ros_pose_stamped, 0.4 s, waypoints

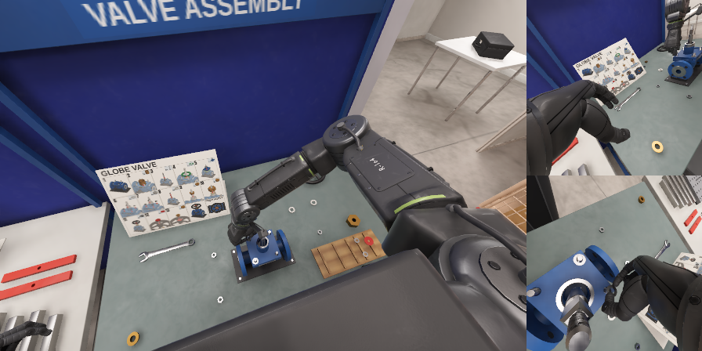R 356 -45 146, 7 -43 -90, -15 89 -44, 7, tips 16 24 91, 15 51 92, 6 38 53, -9 36 47, -19 36 42. L 225 445 260, 0 -40 -92, -93 34 -14, 47, tips 13 -10 104, 20 -69 105, 5 -69 105, -8 -34 55, -18 -33 50. Base. Head -18 53. Camera 123 -21 802, 57 -19 -80, -31 -95 0
right_pose: {position: {x: 0.3560, y: -0.0448, z: 0.1457}, orientation: {x: -0.082, y: 0.971, z: -0.223, w: 0.016}}
right_gripper: {position: 0.0075}
right_thumb: {thumb_x: 0.0161, thumb_y: 0.0242, thumb_z: 0.0912}
right_index: {index_x: 0.0150, index_y: 0.0505, index_z: 0.0918}
right_middle: {middle_x: 0.0056, middle_y: 0.0381, middle_z: 0.0528}
right_ring: {ring_x: -0.0088, ring_y: 0.0364, ring_z: 0.0469}
right_little: {little_x: -0.0185, little_y: 0.0357, little_z: 0.0425}
left_pose: {position: {x: 0.2250, y: 0.4445, z: 0.2595}, orientation: {x: 0.550, y: -0.810, z: 0.168, w: 0.117}}
left_gripper: {position: 0.0465}
left_thumb: {thumb_x: 0.0126, thumb_y: -0.0096, thumb_z: 0.1044}
left_index: {index_x: 0.0196, index_y: -0.0689, index_z: 0.1054}
left_middle: {middle_x: 0.0054, middle_y: -0.0686, middle_z: 0.1055}
left_ring: {ring_x: -0.0080, ring_y: -0.0340, ring_z: 0.0552}
left_little: {little_x: -0.0182, little_y: -0.0328, little_z: 0.0497}
base: {forward: 0.0000, left: 0.0000, turn_left: 0.000}
head: {pan: -0.317, tilt: 0.924}

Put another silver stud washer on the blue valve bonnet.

right_pose: {position: {x: 0.3562, y: -0.0452, z: 0.1385}, orientation: {x: -0.074, y: 0.970, z: -0.231, w: -0.012}}
right_gripper: {position: 0.0000}
right_thumb: {thumb_x: 0.0161, thumb_y: 0.0321, thumb_z: 0.0882}
right_index: {index_x: 0.0161, index_y: 0.0444, index_z: 0.0887}
right_middle: {middle_x: 0.0056, middle_y: 0.0376, middle_z: 0.0532}
right_ring: {ring_x: -0.0081, ring_y: 0.0349, ring_z: 0.0474}
right_little: {little_x: -0.0181, little_y: 0.0352, little_z: 0.0429}
left_pose: {position: {x: 0.2253, y: 0.4438, z: 0.2598}, orientation: {x: 0.550, y: -0.810, z: 0.168, w: 0.117}}
left_gripper: {position: 0.0463}
left_thumb: {thumb_x: 0.0125, thumb_y: -0.0089, thumb_z: 0.1041}
left_index: {index_x: 0.0196, index_y: -0.0687, index_z: 0.1054}
left_middle: {middle_x: 0.0054, middle_y: -0.0684, middle_z: 0.1055}
left_ring: {ring_x: -0.0080, ring_y: -0.0339, ring_z: 0.0556}
left_little: {little_x: -0.0174, little_y: -0.0324, little_z: 0.0501}
base: {forward: 0.0000, left: -0.0003, turn_left: 0.000}
